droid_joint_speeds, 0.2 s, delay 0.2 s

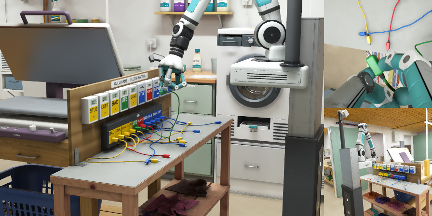R joints -19 12 138 54 22 113, 434 207 258, 17 37 -91, -77 -53 -36, 39, tips 0 28 100, 12 -2 143, 16 22 108, -16 22 108, -12 -2 143. Torso joints 831. Base. Camera -346 2102 562, 38 -91 -18, -92 -38 0

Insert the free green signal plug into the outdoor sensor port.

[0.30, 0.40, -0.11, 1.61, -0.09, -1.24, 0.76, 0.000, 0.000, 0.000, 0.000, 0.000, 0.000, 0.000, 0.000, 0.000, 0.000, 0.000, 0.000, 0.000, 0.000, 0.000, 0.000, 0.000, 0.000, 0.00]
